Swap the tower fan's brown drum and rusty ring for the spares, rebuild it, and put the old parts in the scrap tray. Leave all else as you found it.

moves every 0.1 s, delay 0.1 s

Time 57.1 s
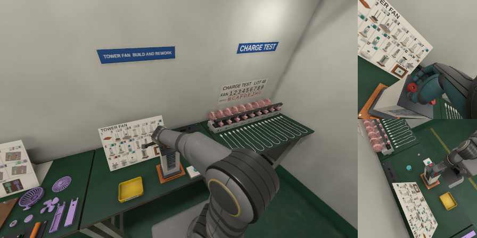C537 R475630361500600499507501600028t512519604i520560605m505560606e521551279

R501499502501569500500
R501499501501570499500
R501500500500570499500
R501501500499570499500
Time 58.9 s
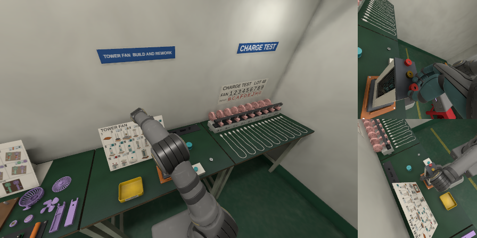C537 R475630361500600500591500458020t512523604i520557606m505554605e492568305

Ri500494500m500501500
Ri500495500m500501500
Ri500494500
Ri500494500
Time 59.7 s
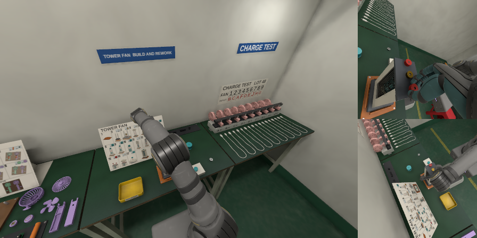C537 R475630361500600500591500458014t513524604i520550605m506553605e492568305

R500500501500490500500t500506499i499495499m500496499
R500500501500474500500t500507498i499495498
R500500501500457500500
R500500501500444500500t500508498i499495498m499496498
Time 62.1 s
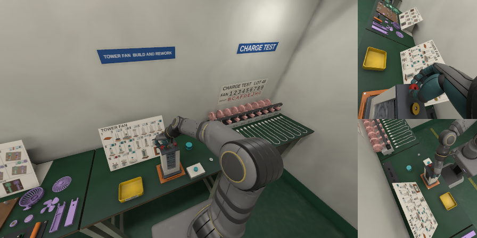C537 R474630361500600501406500534012t513526604i520549605m505553605e532553288

R502501502499439500500
R502500502500437500500e510541561
R502500502500437499500
R502500502500437499500
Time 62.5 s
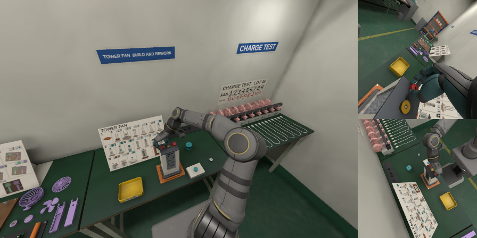C537 R474630361499600501407500462012t512525604i520548605m505552605e543565310

R501500502499438499500e471536544
R501500502499452499500
R500500501499473499500
hold
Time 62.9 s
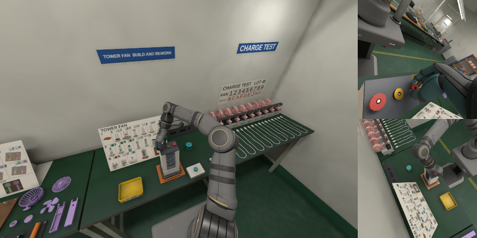C537 R475630361500600500451500413012t512525604i520548605m505552605e536577325

hold
R500500501500500500500t497510497m501493497
R500500501500500500500
hold
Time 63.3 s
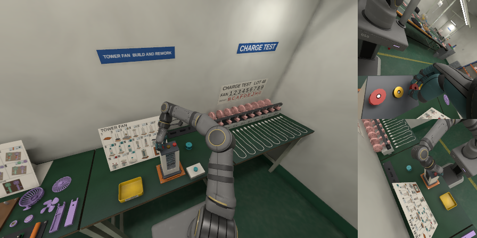C537 R475630361500600500455500411012t512525604i520548605m505552605e534579326

Rt498510497i499497499m500494498
R500500502500502500500t499504499i500499500m500497499
R500500502500504500500t501500500i500501500m499500500
R500499502500506500500t500499500m500501500
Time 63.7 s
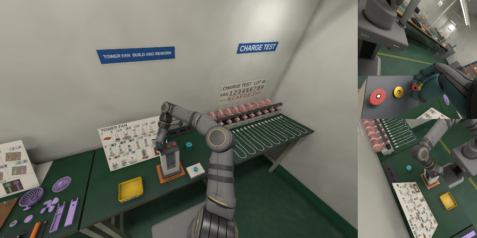C537 R475630361500600500454500411013t512525604i520549605m506553605e534579326

R500499501500508500500t500498500i500502500m500502500
R500498501500523500500t500498500i500502500m500502500
R500497501500543500500t500496500i500503500m500504500
R500496501500560500500t500496500i500508499m500505500e523464457
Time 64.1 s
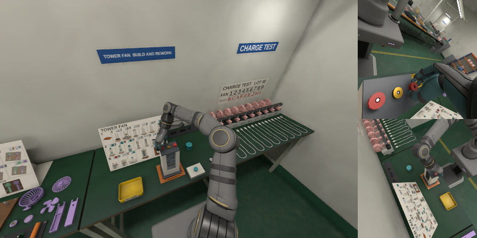C537 R475630361500600501434500425020t512522604i521554606m506556605e539575322

R500497501499568500500i499508499m500503500e516458445
R500498501499570500500i499507499
R500499501499570501500i499502500
R501500501500561501500i500499500e473464438
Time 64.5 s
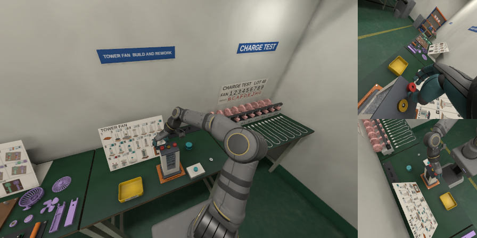C537 R474629361500600500401500486028t512519604i520561605m506559605e543564308

R502501501500548500500
R501501502500537500500
R501501502500531500500e468488467
R501502501500531500500
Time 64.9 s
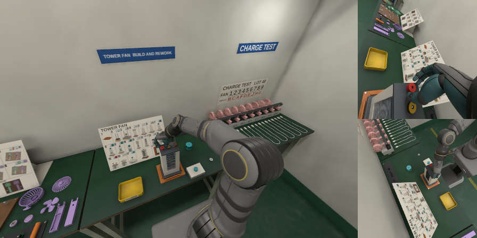C537 R475629361500600500410500543028t512519604i520560605m506559605e533553289

R501502501499535500500
R501501501499539500500
R500499501500541500500
R499498501501542500500
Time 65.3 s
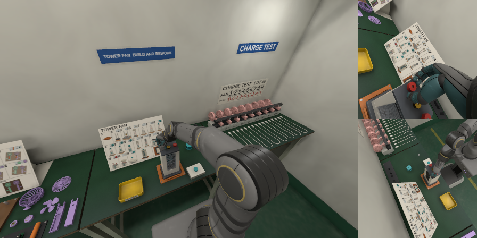C537 R475630361501600499436501577028t512519604i520560605m506559605e528551281

R499499501501543500500
R499499502501544500500
R500499502501550500500
R500499502501558500500
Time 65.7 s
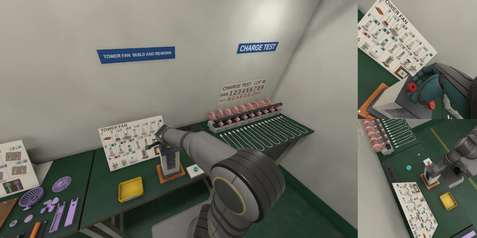C537 R475630361500600499489501599028t512519604i520560605m506559605e523551278

R501499502501566500500
R501499502501569500500
R501499501501570500500
R500500500501570499500e446520525
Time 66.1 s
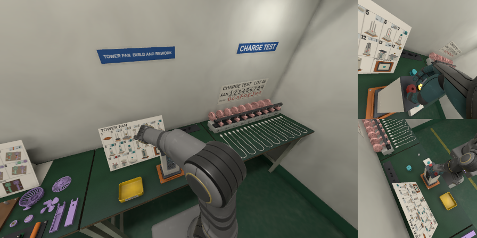C537 R475629362499600500564501577028t512518604i520560605m506559605e509554285

R500501499500570499500
R500502499500569499500t501501500
R500502499499569500500
R500502499499568500500
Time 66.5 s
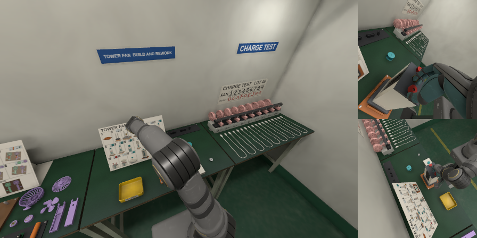C537 R476630362500600501599500514028t512519604i520560605m506559605e496560292

R500501500499552500500
R500501500499530500500
R500500500
hold
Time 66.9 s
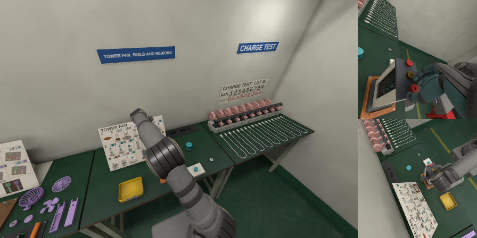C537 R475630361501600500591499459028t513519604i520560605m506559605e488570303

hold
Ri500501500m500499500
Rt500504500i500497500m500495500
hold
Rt500504500m500495500
Rt500503500i500497500m500495500
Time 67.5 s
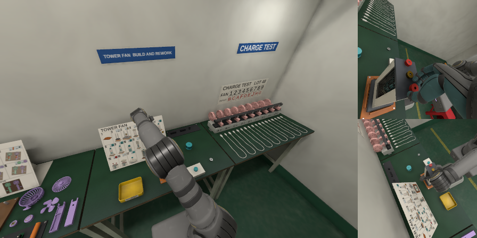C537 R475630361500600500591500458021t513522604i520557605m506555605e488570303

Rt500503500m500495500
Rt500499501i500497501m500501500
Rt500498500i500497500
Ri500496500
Ri500495500
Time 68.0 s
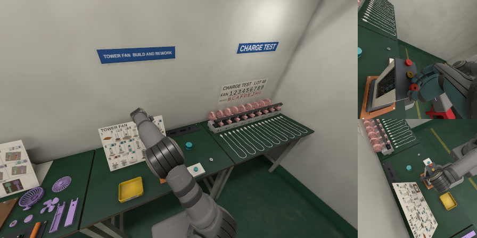C537 R475630361500600500591500458019t513522605i520553605m506555605e488570303

Ri500496500
Ri500495500
Rt500502500i499499500m500499500
Rt500507499i499497499m500496499
Rt501512497i499495498m499494498
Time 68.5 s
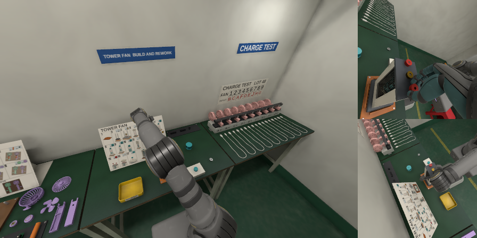C537 R475630361500600500591500458016t513523604i520550606m506554605e488570303

hold
Rt500508498
R501499500500496500500
R501499500500490500500m500495498
R501499500500475501500t500508498
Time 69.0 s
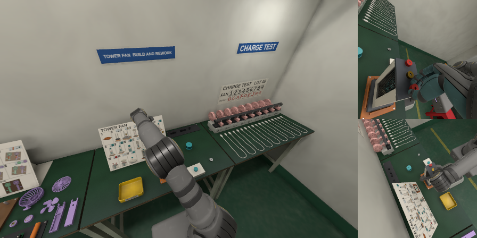C537 R475630361500600500593500463013t513525604i520548605m505553605e488569302

R501499500500458501500
R501499500500444500500
R501499500501438500500t499510497i499496499m500495498
R501499500501436500500t499512497m500495498
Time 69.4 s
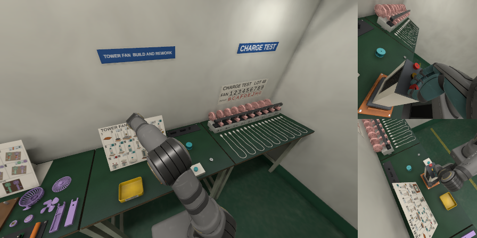C537 R475630361500600500598500519012t514525604i520547605m505552605e495561293

R501499501500436500500t499513496
R501499500500436500500i499496498m500495498
R501500500500437500500
R501500500500437500500
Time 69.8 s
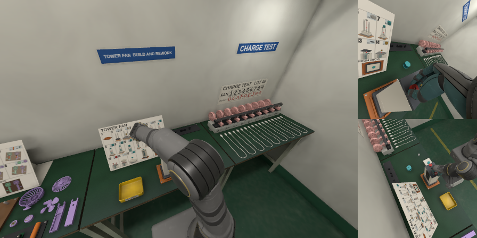C537 R475630362500600500558501582011t514525604i520547605m505552605e510553284

R501500500500437500500
R502500501501439500500
R502500501501443500500
R502500501501448501500e525500497
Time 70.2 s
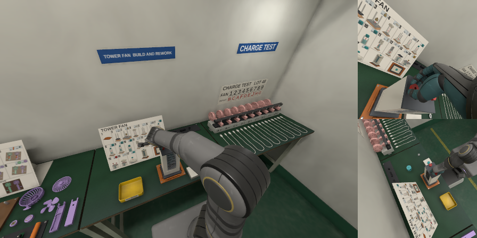C537 R474630361501600499488501599011t514525604i520547604m505552605e523551279

R502499502501452501500t497512496i499496499
R502499503501454501500e522502512
R503499504501454501500
R502498503500451501500e532509532
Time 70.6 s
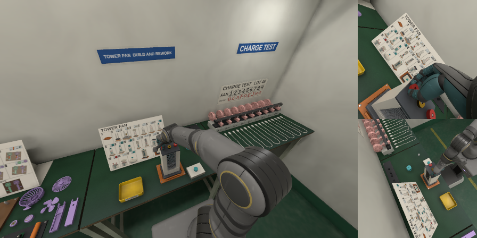C537 R474630361501600500437500577012t513526604i520547605m505552605e531552282

R501499503500448501500
R501500502500443500500
R502503502500440500500
R502503502499438500500m500492497
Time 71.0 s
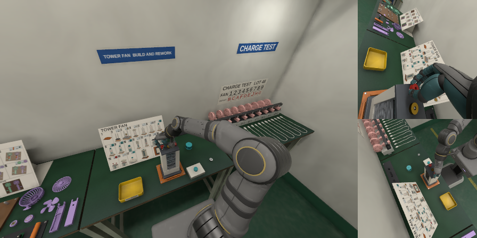C537 R474629361500600501402500522011t512526604i520547605m505553605e545559298

R502503502499437500500
R502502502500437500500
R502502502500437500500
R501501502500437499500
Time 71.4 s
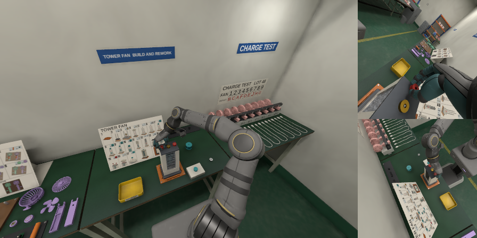C537 R475630361499600501414500449011t512526604i520547605m505553605e547575318

R501501502500440499500
R500497501500457499500
R500493501t501511497e480506510
R500490500
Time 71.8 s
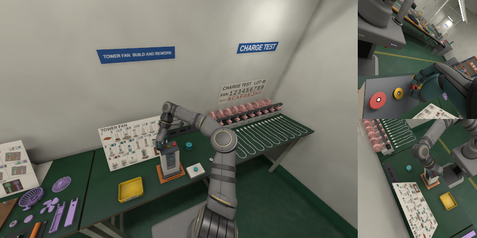C537 R475629361500600500454500411011t512526604i520547605m505554605e538583328

R500489500
R500492501
Rt501509498i499497499
Rt501507498i499498499m500493497
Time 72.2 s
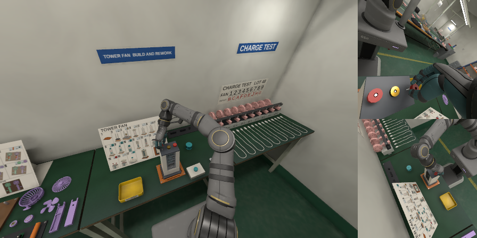C537 R475626361500600501455500411011t512526604i520547605m505553605e537582328

hold
hold
R499493498499504500500
R498488497499510500500
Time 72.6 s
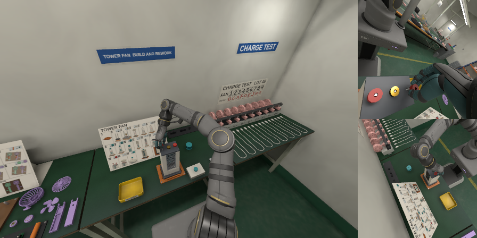C537 R475626361500600500454500411012t512525604i520547605m506553605e537582328

R497488495500525500500
R496492494500541500500
R495496492500553500500e530467459
R494499491500558501500t502510497e524461448
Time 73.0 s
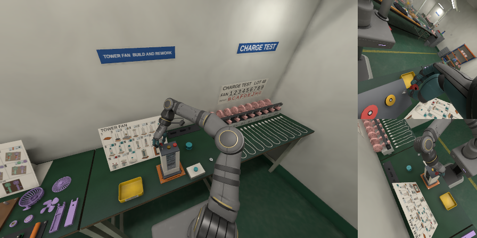C537 R474623359500600500428501431012t512525604i520547605m506553605e541577323

R493500490500560501500t502512497i499497499m499492497
R493501489500560501500
R492502488500560501500t501512497i499496499
R492504488500559500500
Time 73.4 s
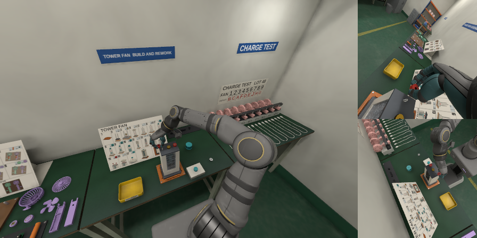C537 R470622355500600501400500504011t513526604i520547605m505553605e546560298

R492507488499557500500m500491496e473475440
R492509488499554500500e475484452
R491511488500551501500e477490462
R490513487500548501500e475493470
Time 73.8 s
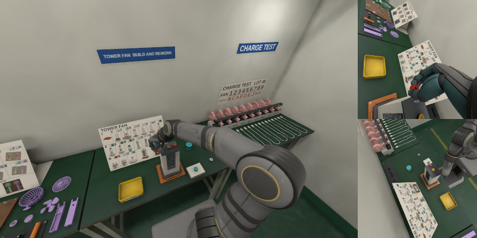C537 R468625351501600500424501565011t513526604i520547605m505553605e537552279

R488519486500545501500e471495479
R489534487500541501500
R489549488500536501500
R491560490500527501500
